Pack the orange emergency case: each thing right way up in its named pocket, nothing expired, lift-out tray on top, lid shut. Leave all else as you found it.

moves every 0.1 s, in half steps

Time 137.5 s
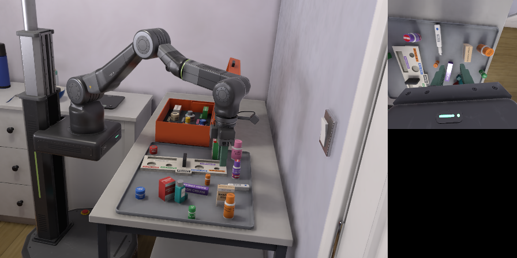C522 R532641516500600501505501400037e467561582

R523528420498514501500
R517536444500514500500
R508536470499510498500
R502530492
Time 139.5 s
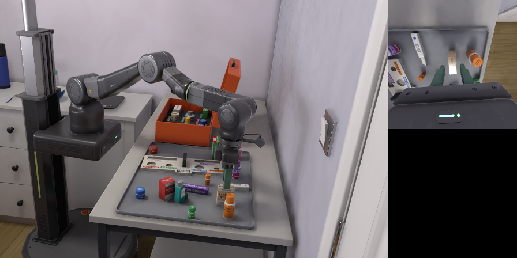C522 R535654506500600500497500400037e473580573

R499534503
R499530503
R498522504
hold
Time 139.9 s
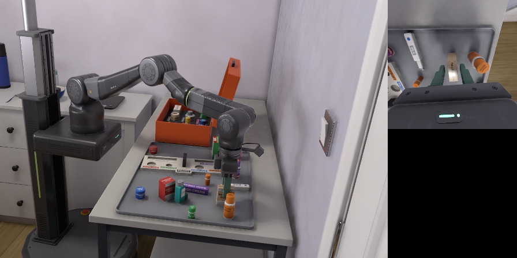C522 R535661506500600500497500400037e473582573

hold
R498498501500500500497
hold
hold
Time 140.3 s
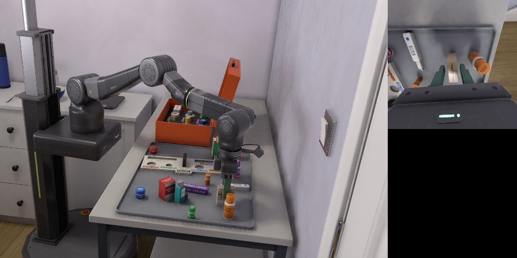C522 R535662506500600500497500400037e474582573

hold
hold
R499496503500500500497
hold
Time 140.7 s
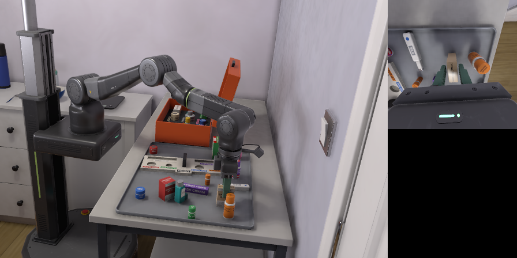C522 R535662506500600500497500400031e474582573

R499498503500500500497
hold
R498498504500500500497
hold
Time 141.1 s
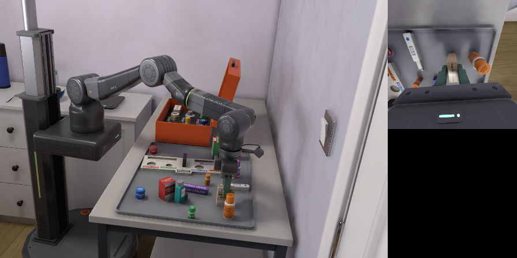C522 R535662506500600501497501400025e474582573

R498496501499500498497
R498498501
R498498501500500500497
hold
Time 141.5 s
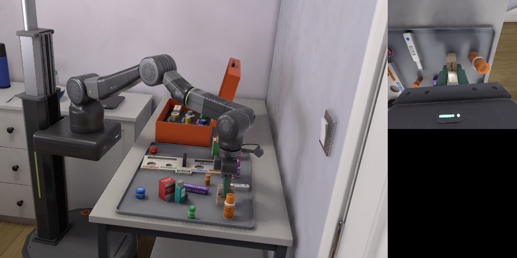C522 R535661506501600501497501400021e473582573

hold
hold
hold
R498478504
R498454504498498501500
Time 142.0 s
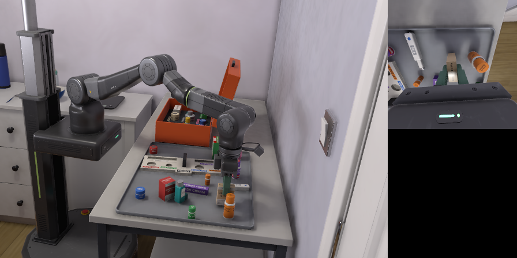C522 R535659506500600501497501400021e473582573

R495422512498486501500
R491404524500474500500
R484402544500468500500
R475416565500466500500
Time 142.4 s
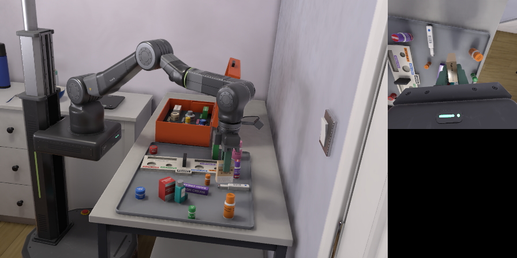C522 R533640513500600500516500401021e470570577

R471434586500466500500
R466452598500468500500
R463472604500472500500
R462484607500474500500
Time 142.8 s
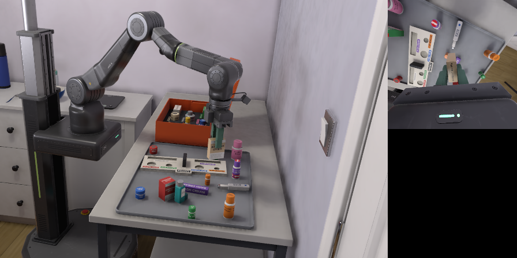C522 R526631533501600500538500408021e460548591

R462492607500474500500
R462496607501476502500
R460496608501476502500
R460498608500474500500
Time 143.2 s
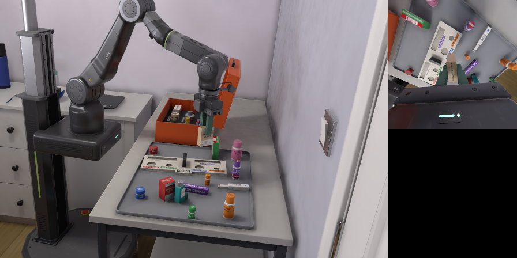C522 R517631556500600500555500416021e451535605

R462498607500474500500
R462498607501476502500
R462498607501476502500
R462498607502474499500
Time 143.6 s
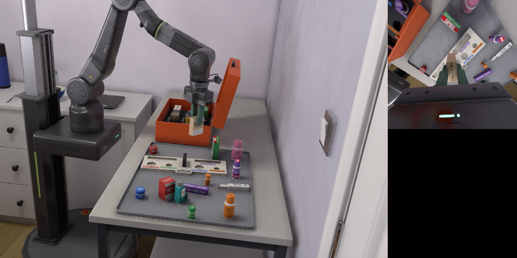C522 R510631579500600500570500428021e441526617

R462498607502474499500
R462498607500476500500
R462498607500474500500
R462498607501474502500
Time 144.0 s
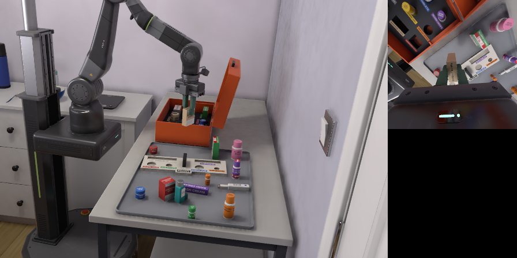C522 R502631602501600499582499443021e431520627

R461498605501476502500
R461500605502476499500
R461502605502478499500
R461504605501480502500
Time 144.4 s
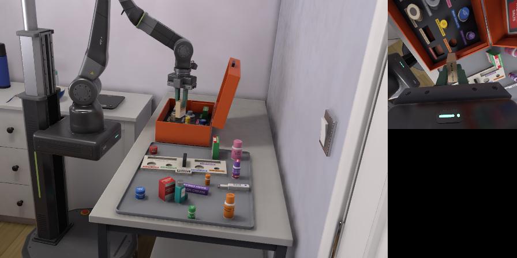C522 R493631625500600499591499458021e421517635

R464510606501478502500
R464520603502474499500
R468534589502470499500
R474546572503468501500
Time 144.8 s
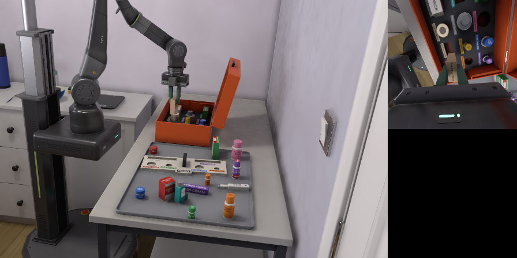C522 R486637646501600499597499477021e417516640

R485550546501474502500
R493548520500482500500
R499540505502490499500
R498532501
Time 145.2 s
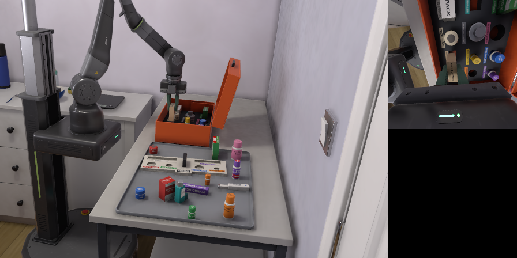C522 R485647650500600500599500489021e423518645

R500518500
hold
hold
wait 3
R498500497
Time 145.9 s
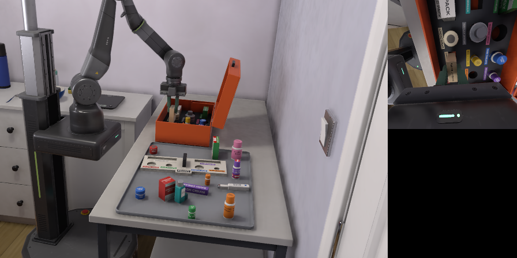C522 R485648650500600500599500489021e425519645

hold
R498500497
hold
hold
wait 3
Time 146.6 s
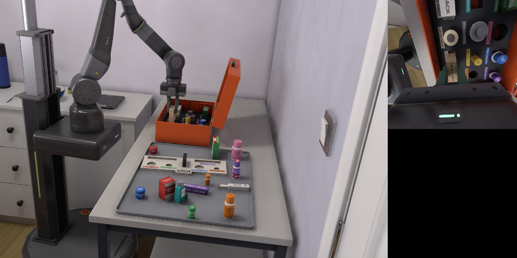C522 R485648650500600500599500489021e425519645

R502506499
R502514499500498500500
R502516499
R500516500
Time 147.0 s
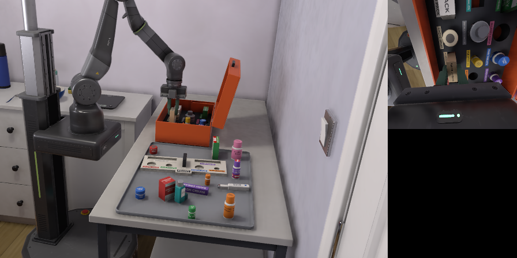C522 R485651650500600500599500490021e427520646

R500516500
R497518499
R499524498
R499528498
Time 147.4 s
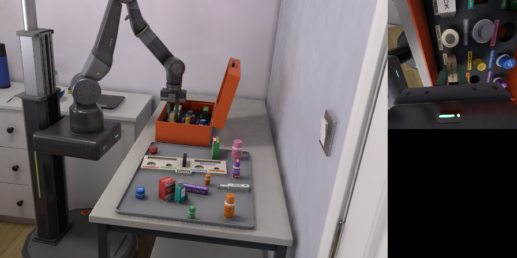C522 R485656650500600500599500490021e431521647

R500528500
R497524499
R497514499
hold
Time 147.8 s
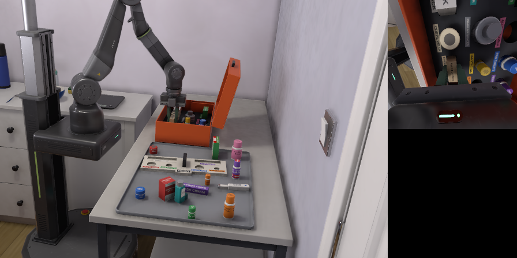C522 R485660650500600500599500490021e436523649

hold
R500498500
R500498500500500500507
hold
hold
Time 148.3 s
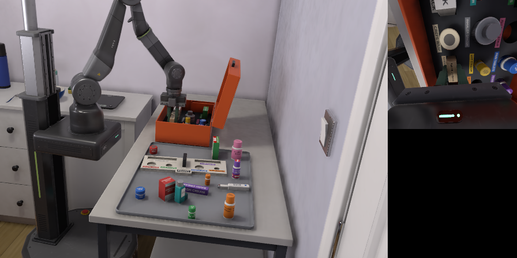C522 R485660650500600500599500490028e436523649

hold
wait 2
R499480498
R499458498500502500500
R497448495500512500500
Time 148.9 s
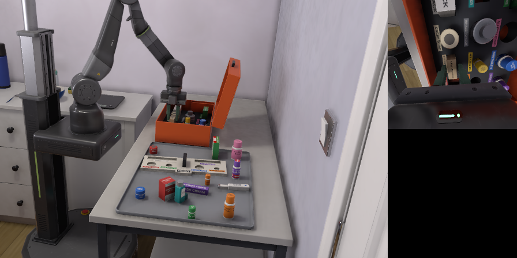C522 R485656650500600500599500489028e432522648

R497448490500524500529
R500454479500534500500
R500460468500538500500
R499468454500538500500
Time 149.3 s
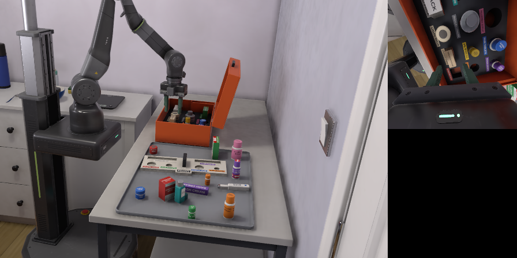C522 R485646646500600500594500467057e424518643

R500472443500538500500
R502478427500538500500
R502482414500538500500
R502488402500538500500
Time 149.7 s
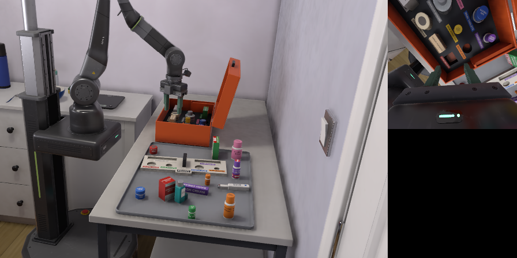C522 R486641631500600501581500442057e421517637

R501492396498536501500
R501496396498536501500
R502498402499538498500
R499500406499538498500
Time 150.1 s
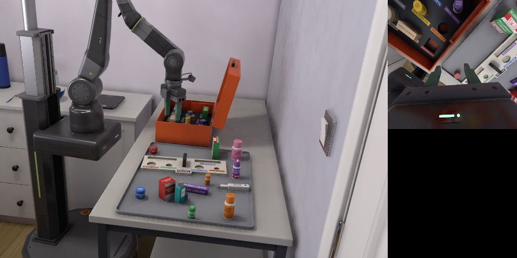C522 R486640609500600501562500422057e423518631

R500500408498538501500
R501500409498538501500
R502500411498538501500
R501500409498538501500
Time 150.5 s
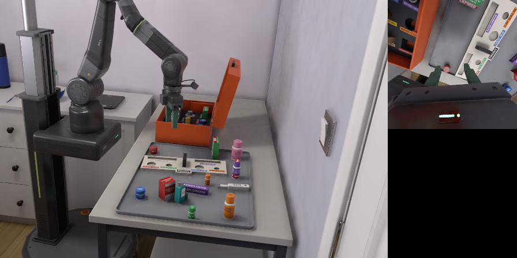C522 R487640589500600501537501407057e427519623

R501500409500538500500
R500500410500538500500
R501500412497538499500
R502498411497538499500
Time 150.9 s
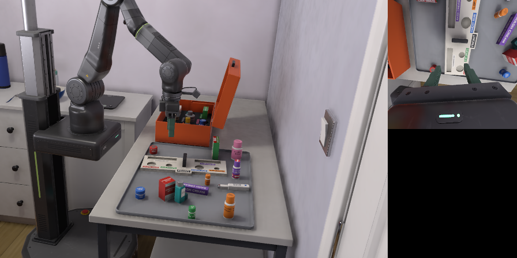C522 R487640570500600501509500400057e432522614

R501498412500538500500
R500500410500538500500
R501500409498538501500
R502500402498536501500
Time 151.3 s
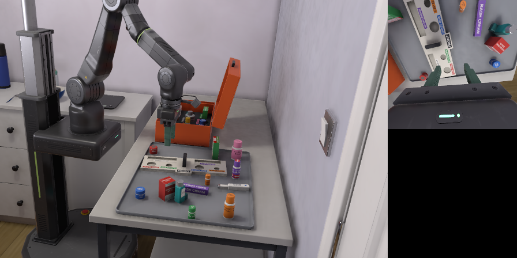C522 R488640550500600501480501402057e436527604

R502500398500534500500
R501504396499534498500
R501508401497536499500
R501510412498536501500
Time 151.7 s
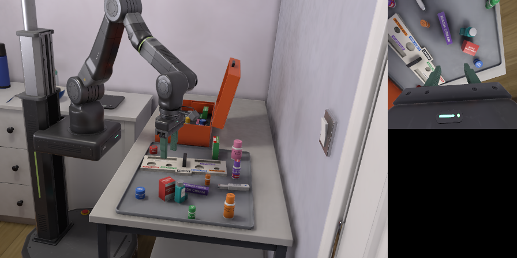C522 R488642527500600500455500411057e441534591

R500514427500538500500
R501518444499538498500
R498520460497536499500
R499520478498532501500
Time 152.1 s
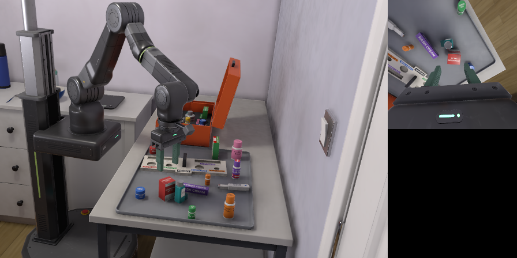C522 R489646514500600500432500426057e444541582

R499520489500526500500
R501522497500516500500
R498522501
R499514503
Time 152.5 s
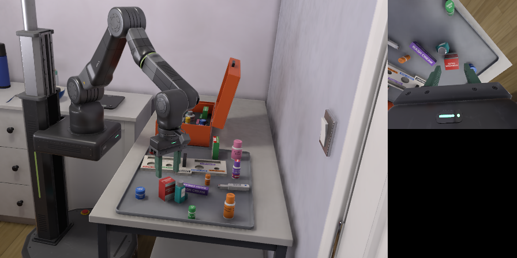C522 R489651512500600500423500436057e446544579

hold
hold
hold
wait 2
R499498505
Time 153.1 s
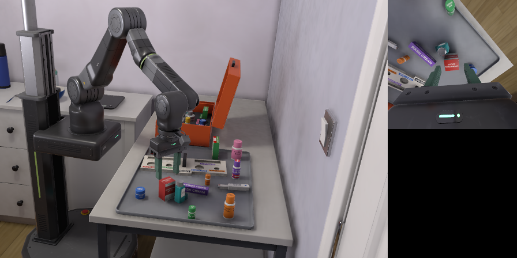C522 R489652512500600500424500436057e446544579

hold
hold
hold
R499512505
R498526508
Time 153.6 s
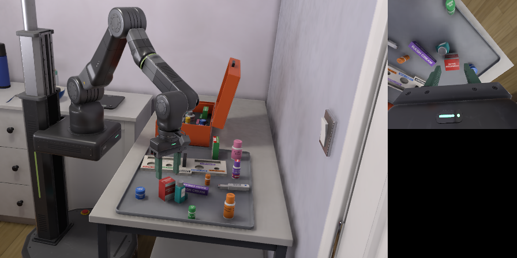C522 R489652513500600500424500436057e446545579

R497534506
R498534504
R499530503
R499524503
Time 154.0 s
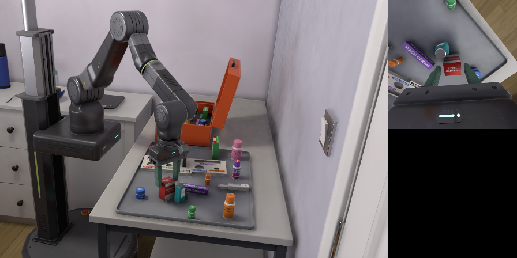C522 R489660513500600500424500436057e448547577

R499512503
hold
hold
R498498501499498498497
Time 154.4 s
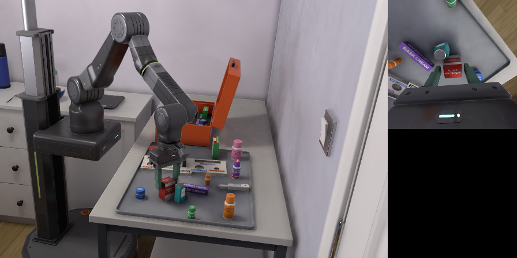C522 R489662514500600500424500435057e449548577

hold
R498498504500500500500
R499498503500500500497
hold
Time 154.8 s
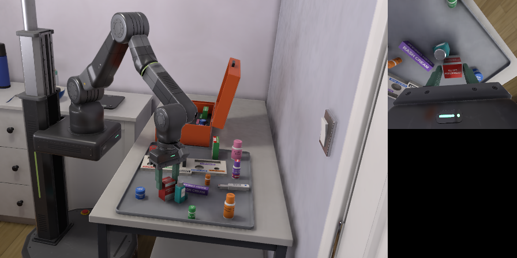C522 R489662514500600500424500435051e449548577

R498498501500500500497
hold
R499498503500500500497
R499498503
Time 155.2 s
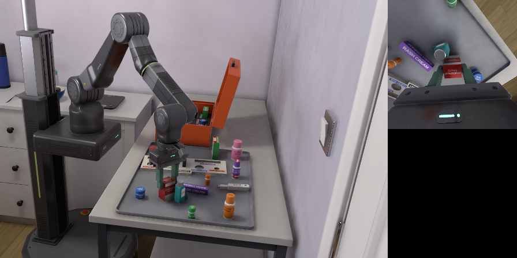C522 R489662514500600500424500435045e449548577

R499498503500500500497
hold
R498498501500500500497
hold
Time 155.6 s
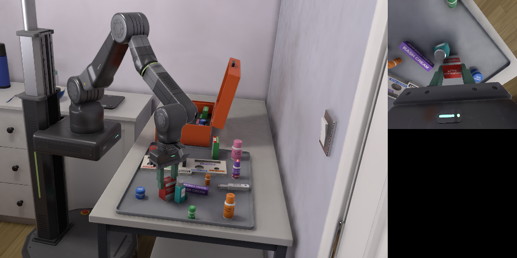C522 R489662513500600501424500435040e449548577

R497498502500500500497
hold
R499498503
hold
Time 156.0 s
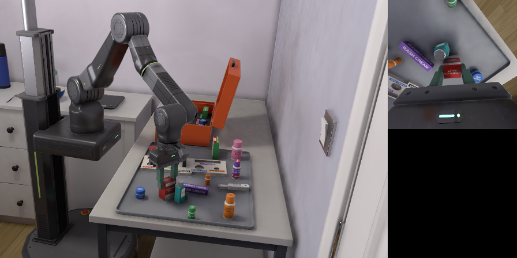C522 R489662514500600501424500435040e449548577

hold
hold
R498476501
R498452504
R498422513499492498500
